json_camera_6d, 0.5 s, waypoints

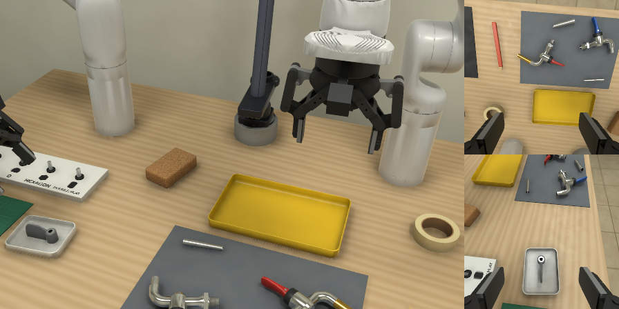R -357 29 829, 62 72 32, -23 55 -80, 85. L 135 -22 665, -1 82 57, -96 -16 22, 85. Camera 647, 1 -82 -57
{"right": {"position": [-0.357, 0.029, 0.829], "rotation": [0.754, -0.422, -0.504, -0.229, 0.550, -0.803], "gripper": 0.085}, "left": {"position": [0.135, -0.022, 0.665], "rotation": [-0.270, 0.547, -0.792, -0.963, -0.164, 0.215], "gripper": 0.085}}

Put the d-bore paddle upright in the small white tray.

{"done": true}
